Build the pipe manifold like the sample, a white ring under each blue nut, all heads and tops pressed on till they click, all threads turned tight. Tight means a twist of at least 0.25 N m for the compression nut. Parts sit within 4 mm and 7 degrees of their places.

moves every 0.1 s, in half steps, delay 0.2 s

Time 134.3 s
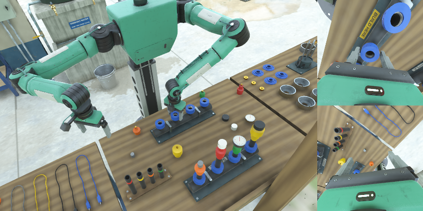C546 R417669375500600500404500530110e340628425 L501723436500600500585500448063e574619466

L502498503500386500500
L499498503500386500500e500510500
L499498503500384500500
L501500502500384500500
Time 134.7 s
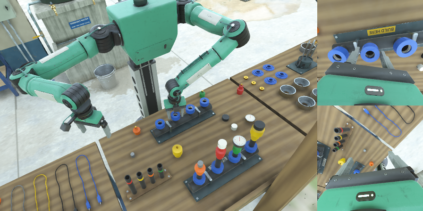C546 R417669375500600500404500529110e340629425 L502723436500600500598500518063e575621467

L502500503502386499500e504514502
L501498502502386499500
L499498503500386500500e500510500
L501500504500386500500
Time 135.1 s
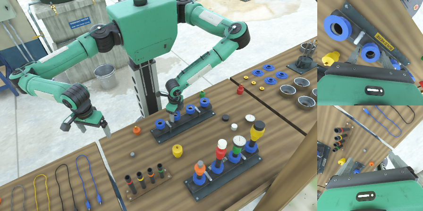C546 R417669375500600500404500530110e340628425 L502723436500600500551500586063e576623468

L501498504500386500500
L501498502500386500500e505516504
L501498502500386500500
L501498502502384499500e505516504
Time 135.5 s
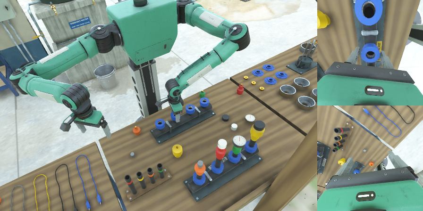C546 R417669375500600500404500530110e340629425 L502723436500600500461500592063e578626468

L501500504503384501500
L499498503500386500500e506520505
L499498503500386500500e502518503
L499498503500386500500
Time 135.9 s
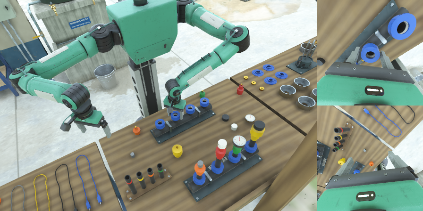C546 R417669375500600500404500529110e340628425 L502723436500600500405500532063e579629469

L499498503500386500500e503522505
L502498503500386500500
L501500502500386500500e503518505
L501500502500386500500
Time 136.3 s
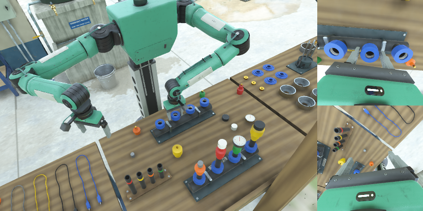C546 R417669375500600500404500530110e340628425 L501723436501600500413501451063e580633471

L499498503500386500500
L501498504501396502500e506522508
L502498503500416500485
L501498502500446500500
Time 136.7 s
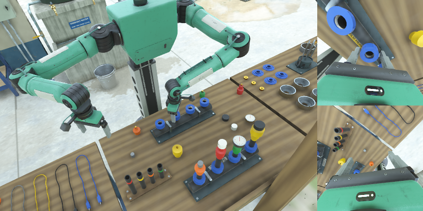C546 R417669375500600500404500529110e340628425 L501723436500600500478500402063e581638472

L500498500498476501500
hold
L500498500500500500495
L500500500500518500500
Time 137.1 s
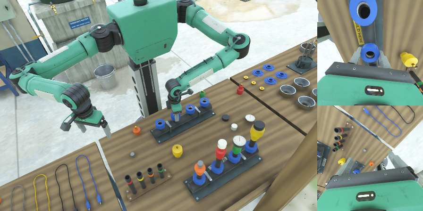C546 R417669375500600500404500529110e340628425 L502723436500600501521501402052e582641473

L500500500498546501500
L500500500498576501500e494480492
L500500500497600499500
L500500500498614501500
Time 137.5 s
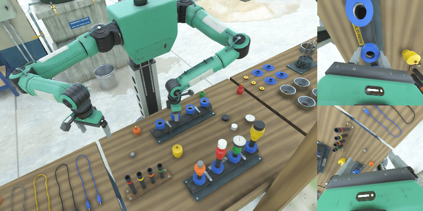C546 R417669375500600500404500529110e340628425 L502723436500600501507501400052e582640473

L500500500498618501500e490476490
L500500500498618501500
L500500500497618502500
L500500500497618502500e493480493
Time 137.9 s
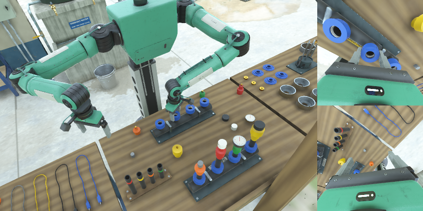C546 R417669375500600500404500530110e340628425 L502723436500600501435501424052e580635471

L500500500497618502500
L501500502498618504500
L501500502498618504500e495486496
L501500502498618504500
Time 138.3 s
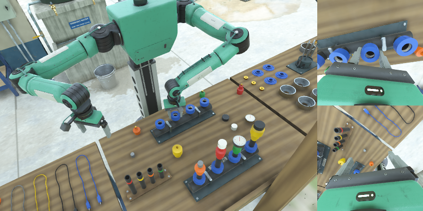C546 R417669375500600500404500530110e340628425 L502723436501600501400501498052e579630469

L501500502499618503500
L501500502499618503500e495486496
L501500502499618503500
L501500502499618503500
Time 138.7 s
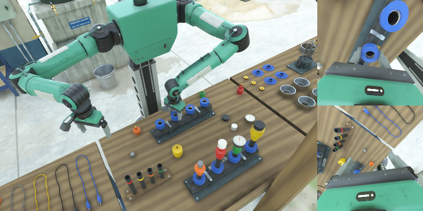C546 R417669375500600500404500530110e340628425 L501724436501600500432501574052e578627468

L501500502499618503500e495486496
L501500502501618502500
L501500502500618500500
L503500501498618501500e496492498
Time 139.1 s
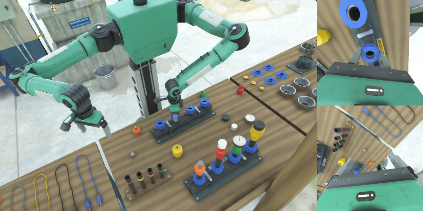C546 R417669375500600500404500529110e340628425 L501724436500600500511500599052e576624468

L503500501498618501500
L503500501498618501500e492486496
L503500501498616501500
L501500502498616501500
